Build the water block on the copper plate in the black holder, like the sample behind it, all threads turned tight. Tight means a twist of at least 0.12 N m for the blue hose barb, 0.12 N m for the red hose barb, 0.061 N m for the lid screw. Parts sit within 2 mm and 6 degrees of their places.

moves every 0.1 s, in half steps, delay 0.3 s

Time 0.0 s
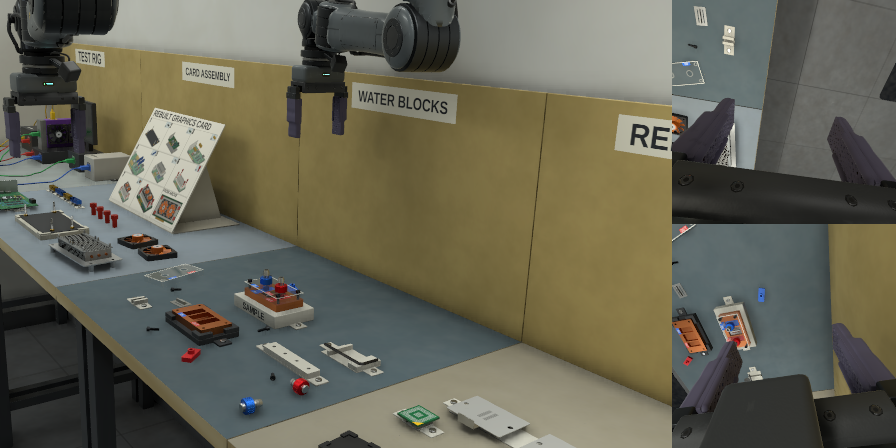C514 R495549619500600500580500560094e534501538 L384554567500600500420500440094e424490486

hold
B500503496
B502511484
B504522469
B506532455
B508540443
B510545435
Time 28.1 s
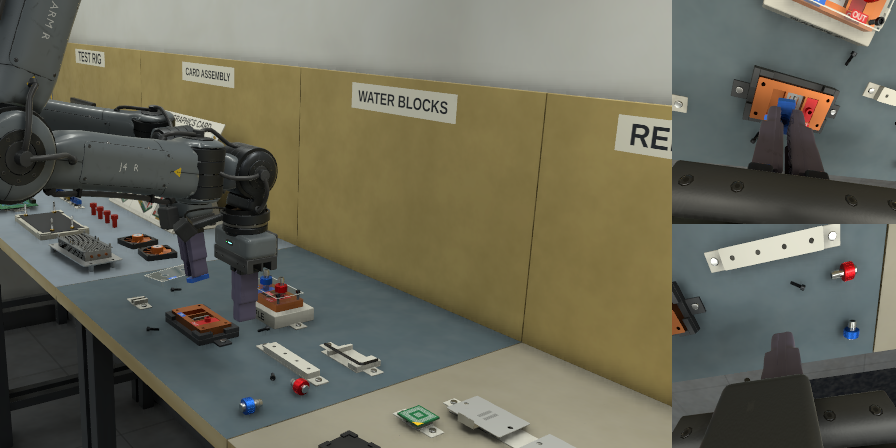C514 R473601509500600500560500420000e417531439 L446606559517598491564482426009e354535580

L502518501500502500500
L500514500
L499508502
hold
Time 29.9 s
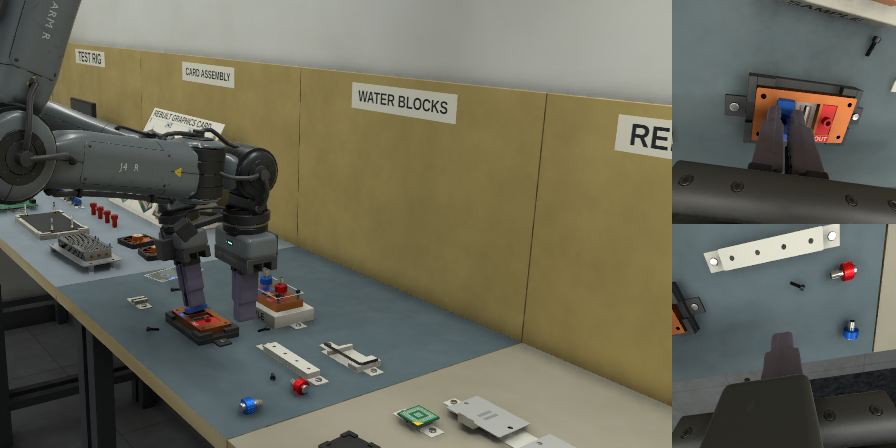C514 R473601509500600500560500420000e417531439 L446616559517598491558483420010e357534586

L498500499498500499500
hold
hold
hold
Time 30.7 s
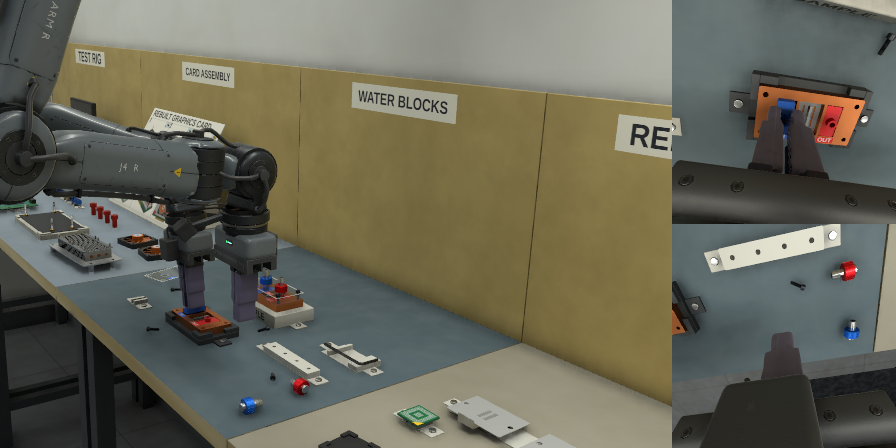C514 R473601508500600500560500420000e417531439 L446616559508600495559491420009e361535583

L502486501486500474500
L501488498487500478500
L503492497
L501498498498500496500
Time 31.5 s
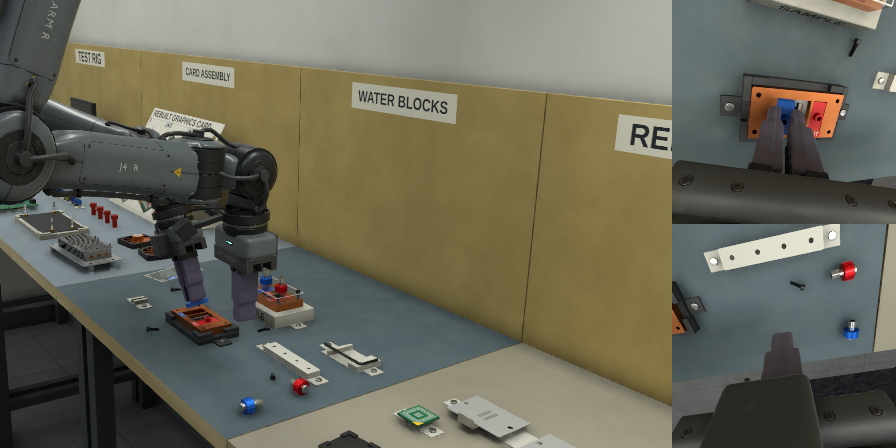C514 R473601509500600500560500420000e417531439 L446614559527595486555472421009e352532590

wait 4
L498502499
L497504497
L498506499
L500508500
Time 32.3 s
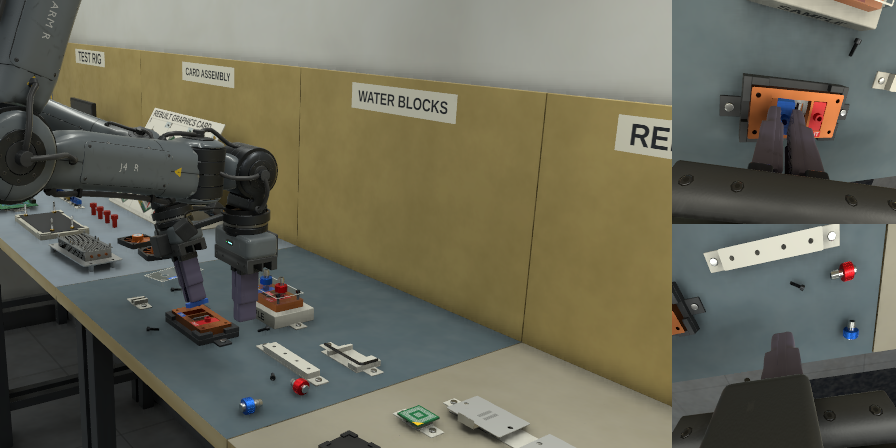C514 R473601509500600500560500420000e417531439 L446614559527595486555472421009e352532590

L501508498
L500506500
L497504500500500503500
L497504500505500510500
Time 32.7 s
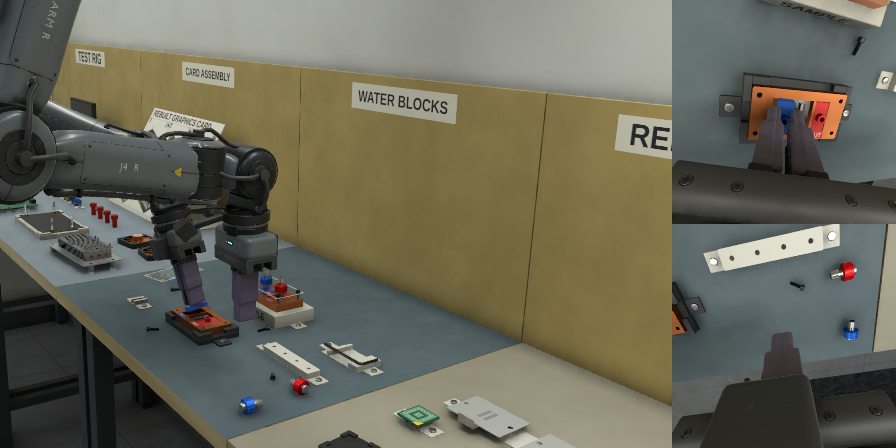C514 R473601509500600500560500420000e417531439 L446615558527595486555472421009e352532590

L501504498510500516500
L503504497511500521500e536514468
L503506497513500522500
L501508498510500516500
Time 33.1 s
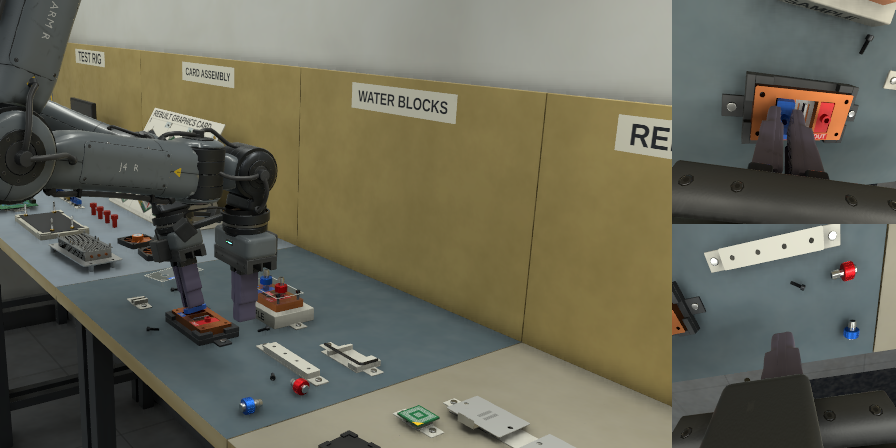C514 R473601509500600500560500420000e417531439 L446616558521597489557479421009e356533589

L501512498503500508500
L500500500497500495500
hold
hold
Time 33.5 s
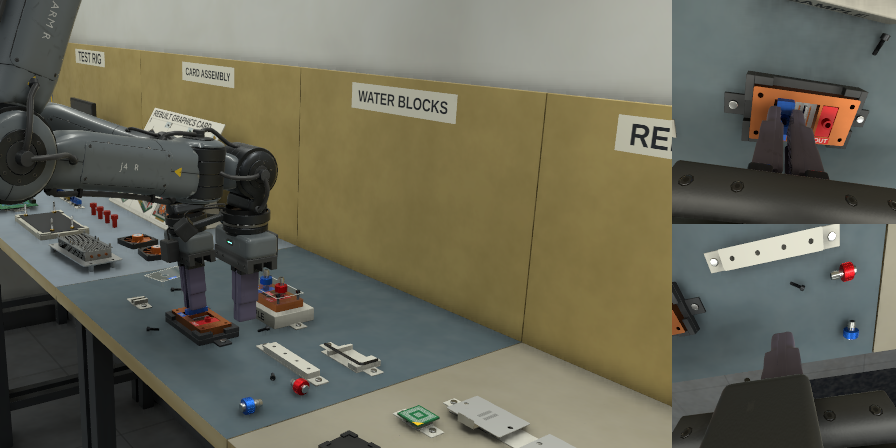C514 R473601509500600500560500420000e417531439 L446617558509599496559491420009e362535583

L500500500
hold
hold
L503496500
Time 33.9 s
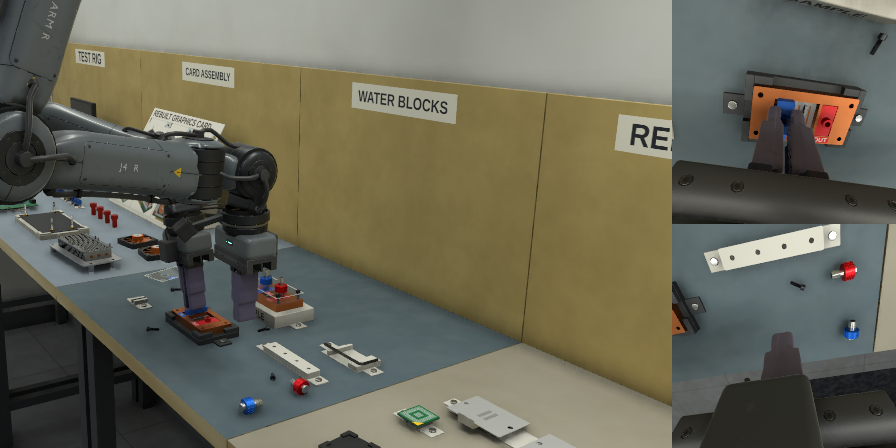C514 R473601509500600500560500420000e417531439 L446617558512599494558488420009e360535585

L504492498
hold
L500498500
hold
hold
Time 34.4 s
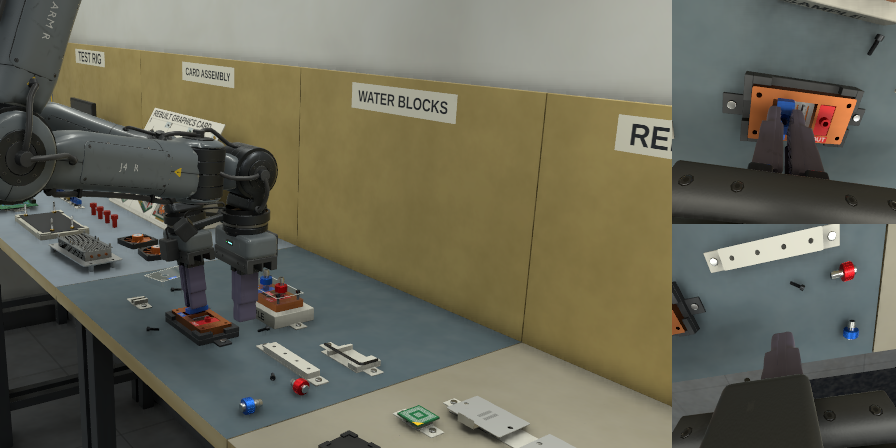C514 R473601509500600500560500420000e417531439 L447616558512599494558488420009e360535584

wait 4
L500502500
L500504500
L500504500
L502504501
L502504501
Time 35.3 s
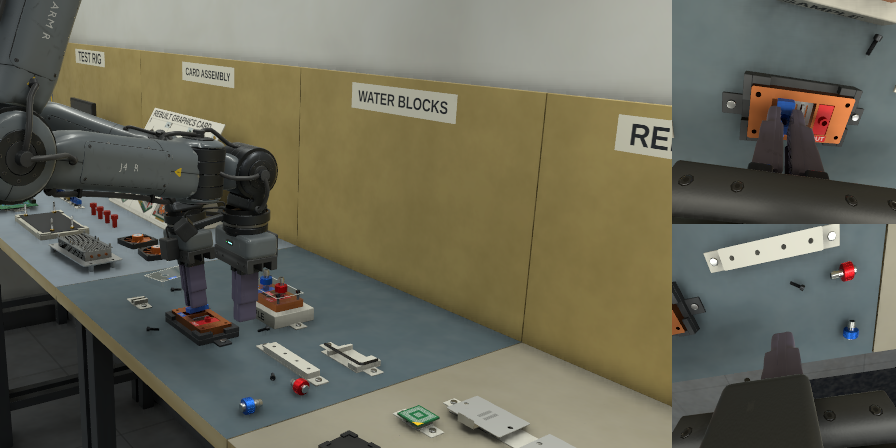C514 R473601509500600500560500420000e417531439 L447616558512599494558488420009e360535584

L501504498
hold
L501504498
hold
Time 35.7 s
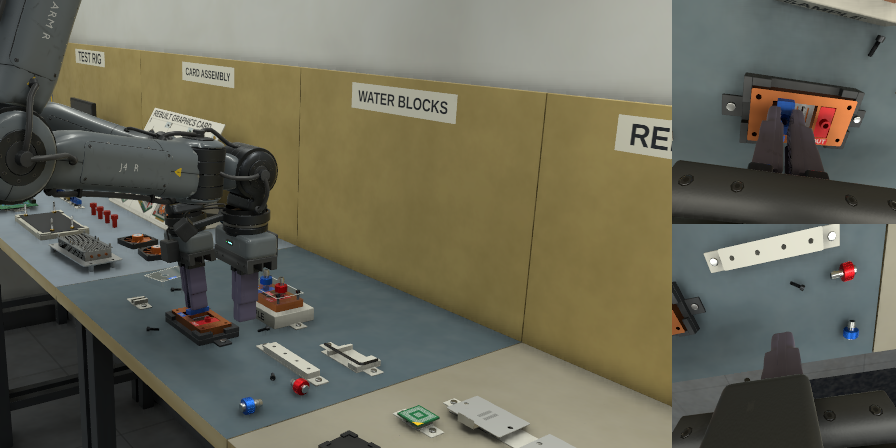C514 R473601509500600500560500420000e417531439 L447617558512599494558488420009e361535585

L500504497
L501502498
hold
L501502496
hold
L497504497
L498504499
hold
L497502500
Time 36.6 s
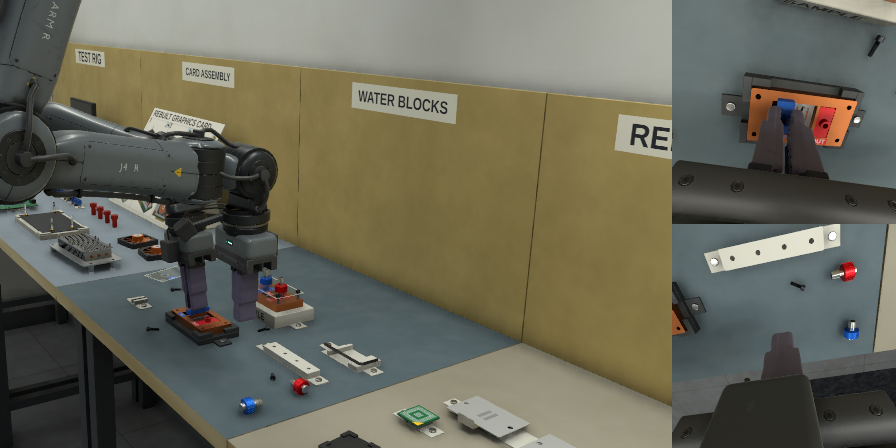C514 R473601509500600500560500420000e417531439 L447617558512599494558488420009e361535585

L497504503
L500504503
L502504501
hold
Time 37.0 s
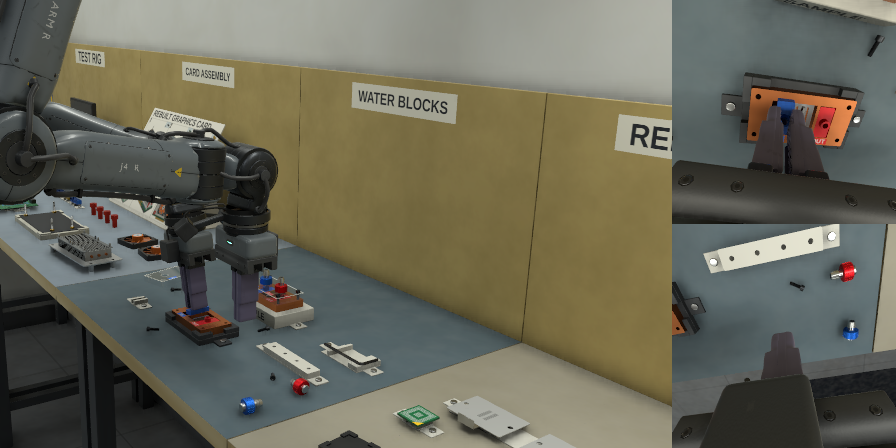C514 R473601509500600500560500420000e417531439 L447617558513599494558487420009e360535585

L503502503
hold
L504502498
hold
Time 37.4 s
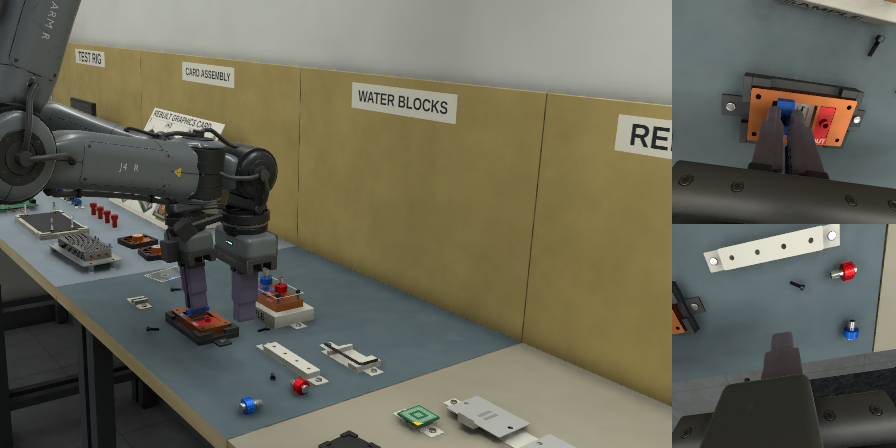C514 R473601509500600500560500420000e417531439 L447617558512599494558488420009e361535585

L500502497
L500502494
L498502493
L495504493
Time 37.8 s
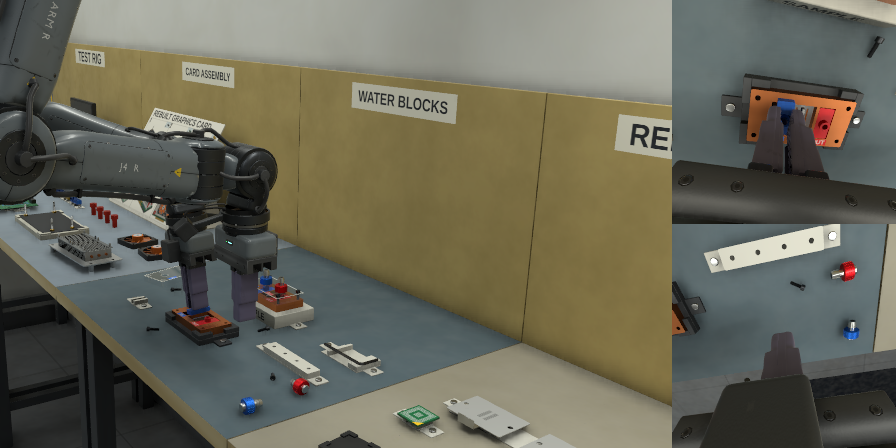C514 R473601509500600500560500420000e417531439 L447617558512599494558488420009e361535585

L494504495
L493504496
L492504501
L493506502
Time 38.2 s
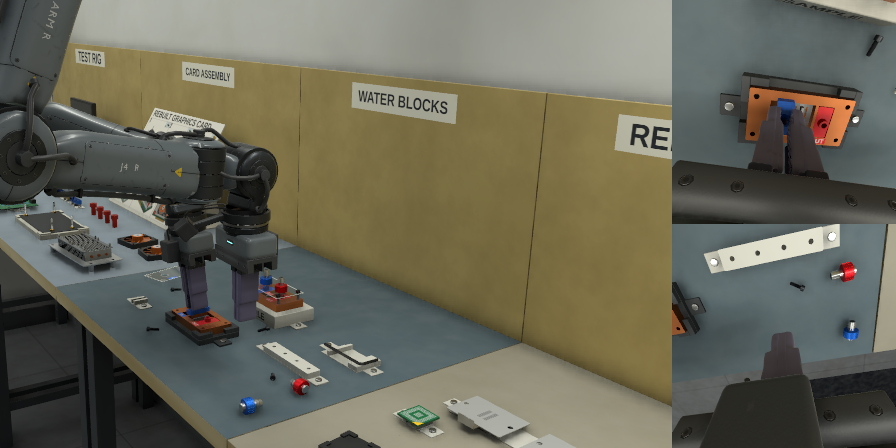C514 R473601509500600500560500420000e417531439 L447617558513599494558488420009e361535585

L495506503
L496504507
L495506509
L496506510
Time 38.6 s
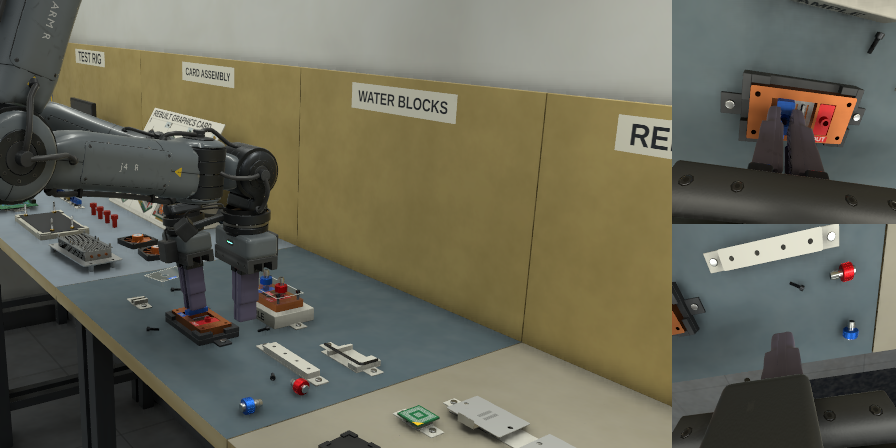C514 R473601509500600500560500420000e417531439 L446617558513599494558487420009e360535585

L499504510
L502504510
L505504507
L506504505
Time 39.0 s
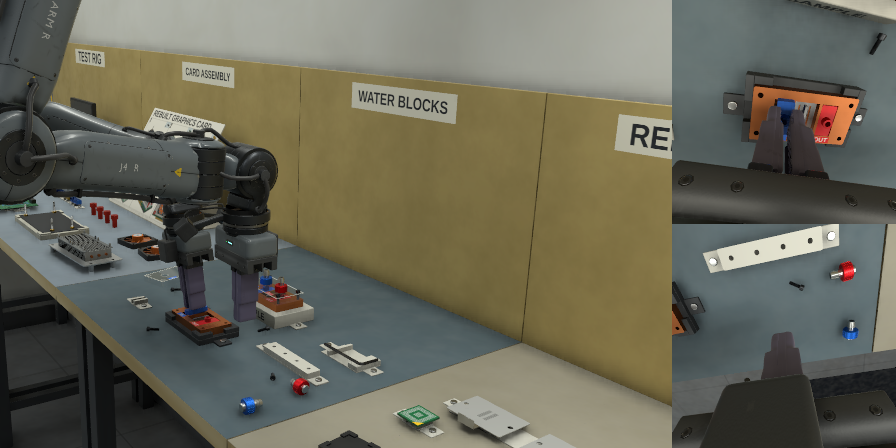C514 R473601508500600500560500420000e417531439 L446617559513599493558487420009e360535585

L507502504
L507502501
L507500498
L505500494
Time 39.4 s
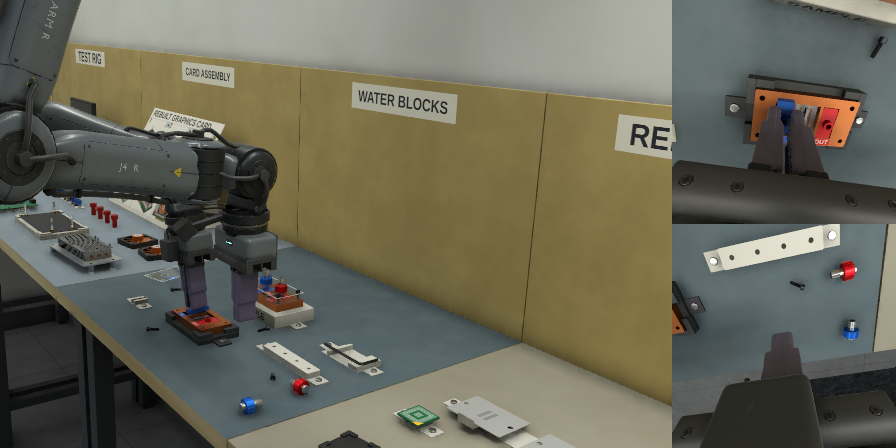C514 R473602509500600500560500420000e417531439 L447617559512599494558488420009e361535585

L504502493
L500502497
L497504500
hold
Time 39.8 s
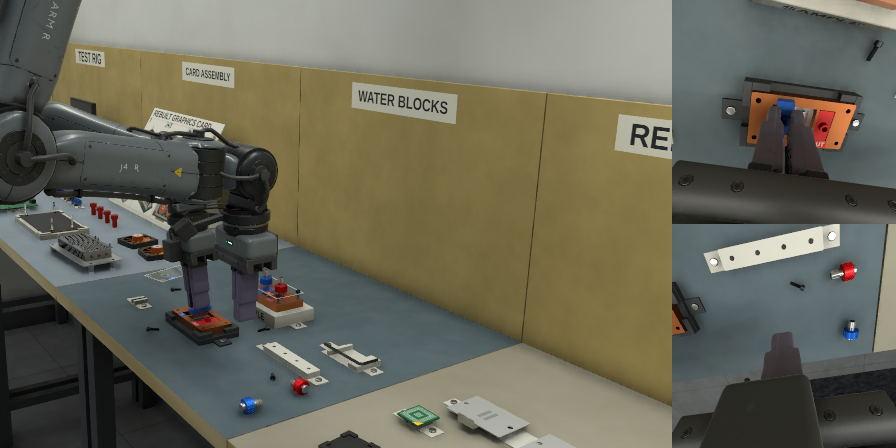C514 R473601509500600500560500420000e417531439 L448617559512599494558488420009e362535585

L497506500
hold
L498504499
L495504496
L495504493
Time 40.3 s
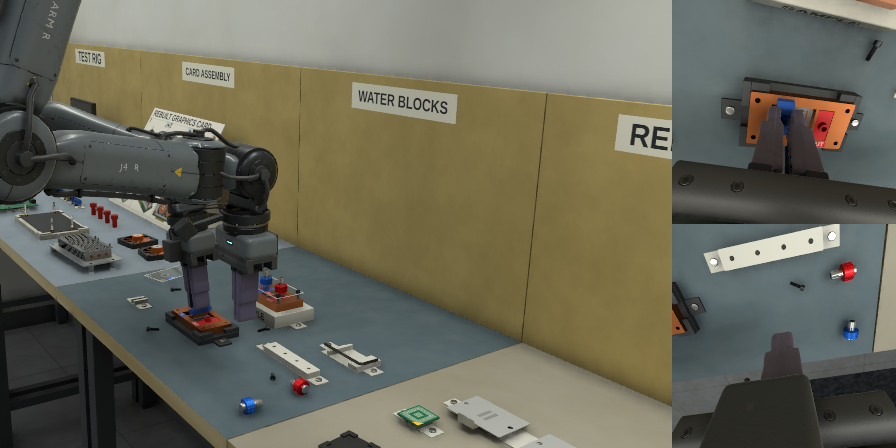C514 R473601509500600500560500420000e417531439 L448617559513599494558488420009e362535585

L494504492
L494504489
L492504491
L494504492
L495504496
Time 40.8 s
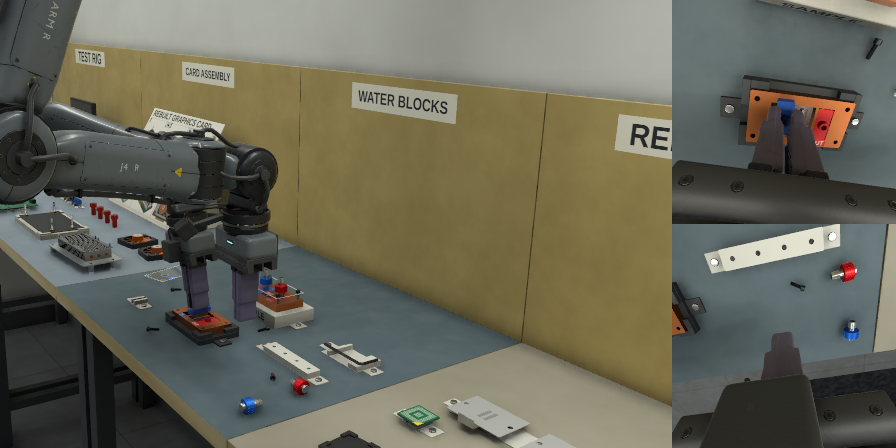C514 R473601509500600500560500420000e417531439 L447617558513599494558488420009e361535585

L494504498
L493506499
hold
L493504502
L490506505
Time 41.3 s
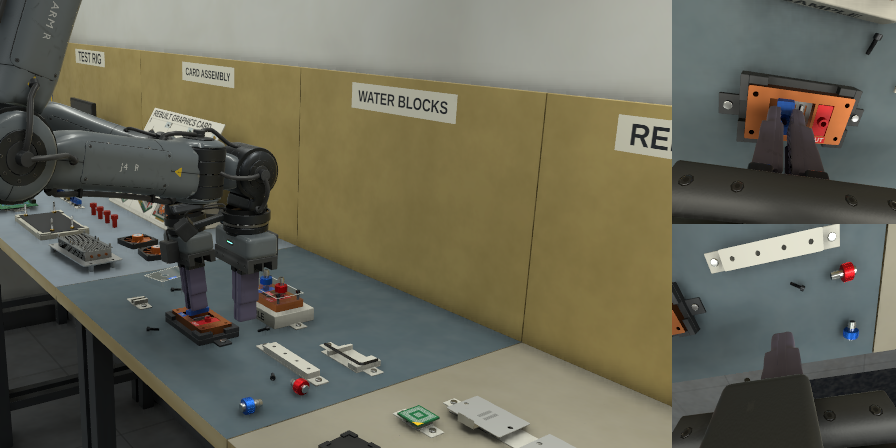C514 R473601509500600500560500420000e417531439 L447617557513599494558487420009e361535585

hold
hold
L499504502
hold
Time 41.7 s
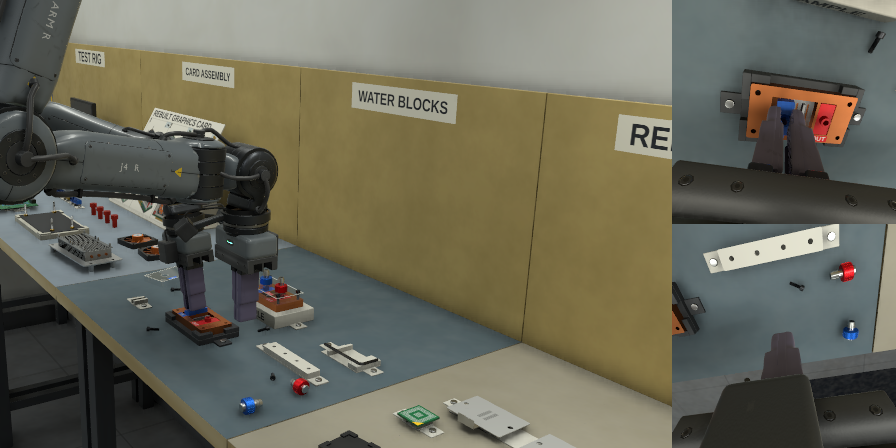C514 R473601509500600500560500420000e417531439 L446617558513599493558487420010e360535586

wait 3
L502504504
L500504506
L501504508
L502502510
L505502510
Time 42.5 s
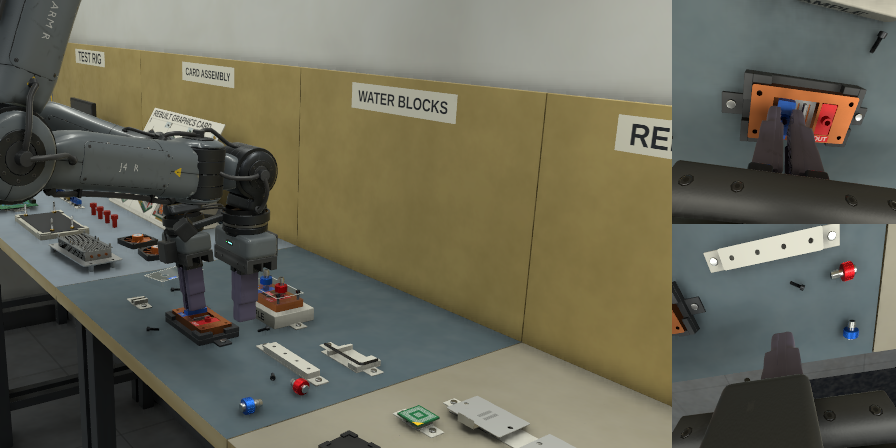C514 R473601509500600500560500420000e417531439 L446617558513599493558487420009e360535585

L505502512
L507502514
hold
L504502511
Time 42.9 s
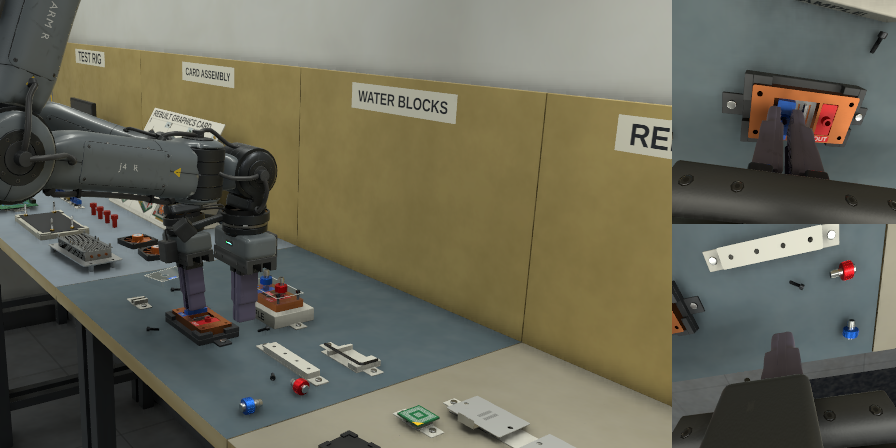C514 R473602508500600500560500420000e417531439 L446617558512599493558487420009e361535585

L503502508
L502500507
L502500504
L500502503
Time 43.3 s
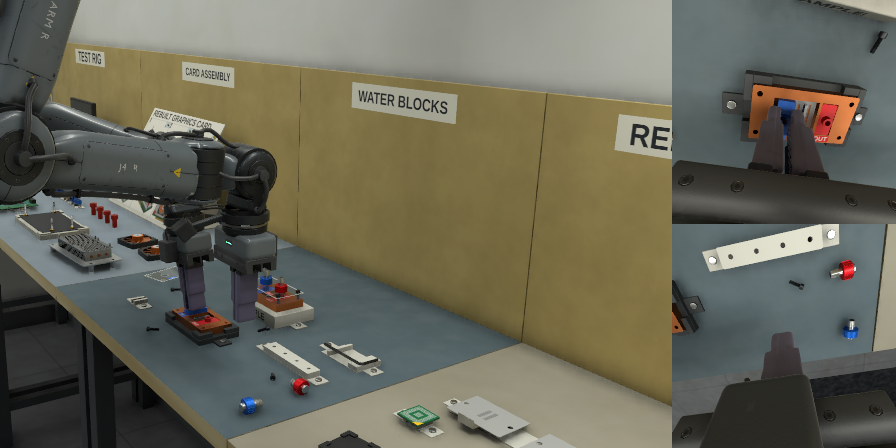C514 R473601508500600500560500420000e417531439 L446617558512599493558487420009e361535585

L500502500
hold
L498502499
hold
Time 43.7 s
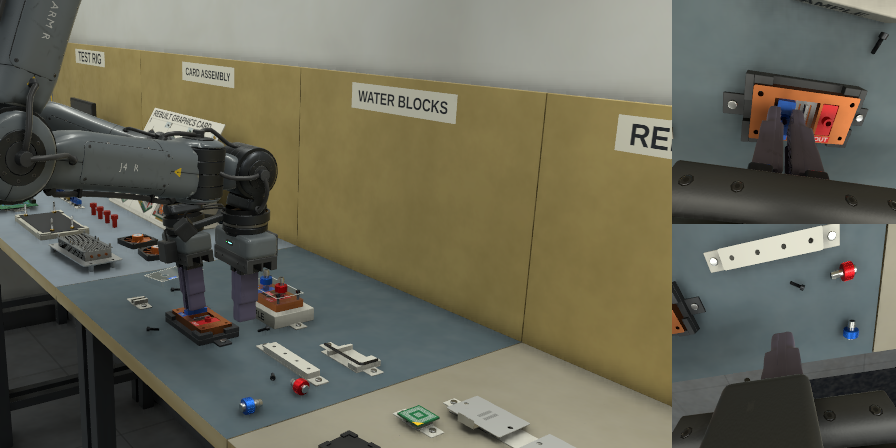C514 R473601509500600500560500420000e417531439 L446617558512599494558487420009e360535586

L500504500
L501504498
L503502497
L504502498
L505502497
L505502494
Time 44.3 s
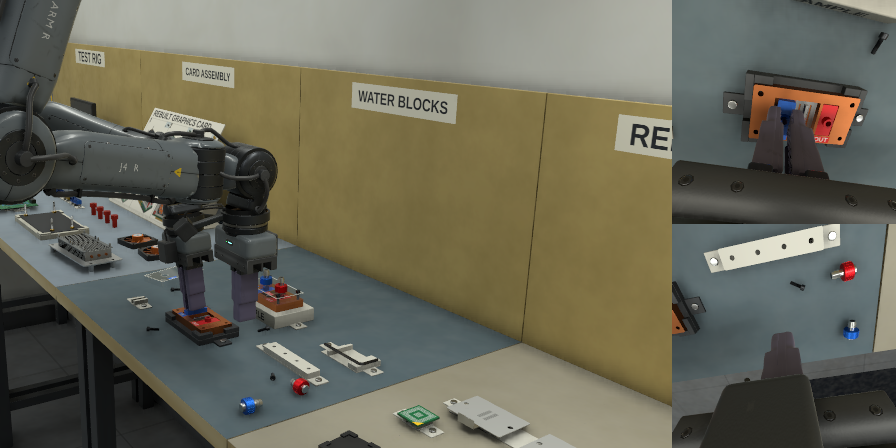C514 R473601509500600500560500420000e417531439 L446617558512599494558488420009e361535586

L507502492
hold
L502500494
L500502497
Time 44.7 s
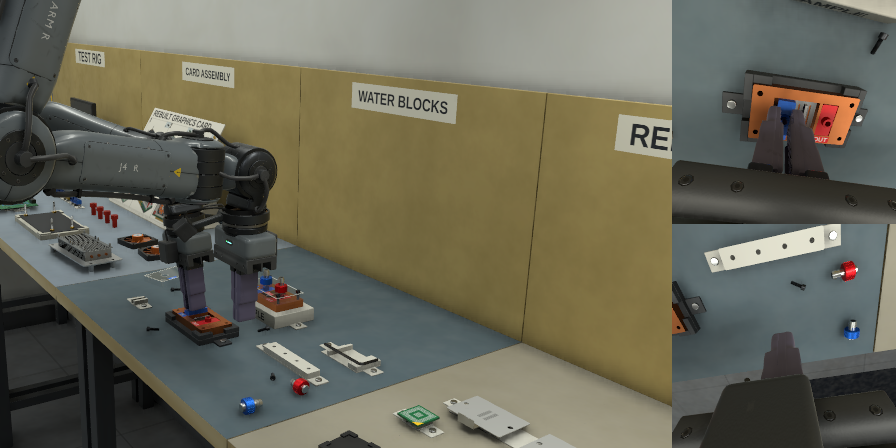C514 R473601509500600500560500420000e417531439 L446617557512599494559488420009e361535585

L497502500500502500500
L496504505500504500500
L496504505500500500500
L493504505502494501500
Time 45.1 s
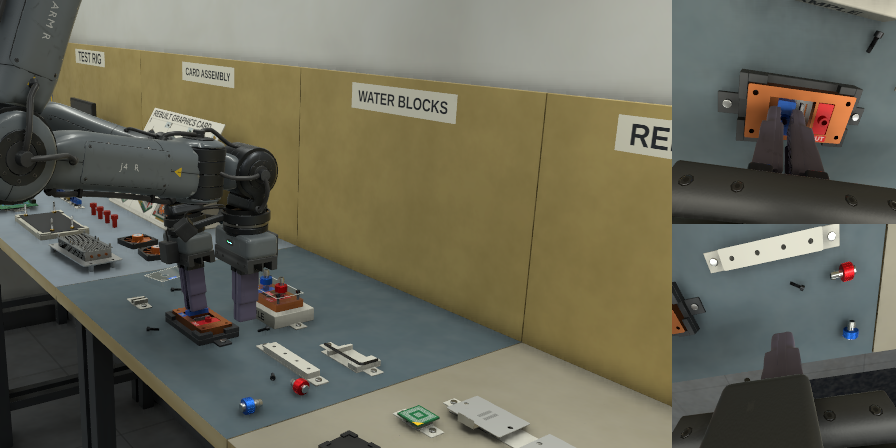C514 R473601509500600500560500420000e417531439 L447617557512599494558488419009e361535585

L493504505500494503500
hold
L497504503502504501500
L499504502503508500500
